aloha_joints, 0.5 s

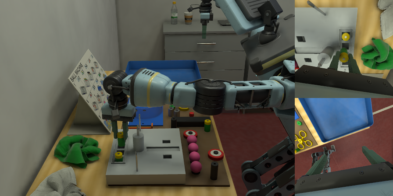R joints 39 119 8 103 122 -98 15, 380 -486 294, 0 0 -100, 0 -100 0, 110. L joints 129 32 -96 46 96 -93 -81, 674 357 123, 0 -1 -100, 100 -9 0, 26. Torso joints 347. Base. Camera 408 1302 728, 15 -89 -42, -99 -16 -3
[2.244, 0.561, -1.672, 0.810, 1.679, -1.623, -1.411, 0.23, 0.682, 2.071, 0.137, 1.800, 2.124, -1.710, 0.269, 1.00, 0.347, 0.000, 0.000, 0.000]

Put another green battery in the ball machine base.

[2.203, 0.554, -1.668, 0.769, 1.661, -1.588, -1.446, 0.18, 0.682, 2.071, 0.137, 1.800, 2.124, -1.710, 0.269, 1.00, 0.347, 0.000, 0.000, 0.000]
